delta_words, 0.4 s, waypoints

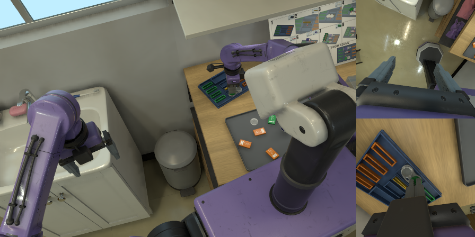R 95 992 814, 0 100 0, 1 0 -100, 4. L -295 623 320, 0 100 0, 92 0 40, 94. Base. Camera 1827, -12 82 56, 99 14 0

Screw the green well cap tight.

R left 2 up 19 near 11 ccw 4 open 8 L right 0 B500500500
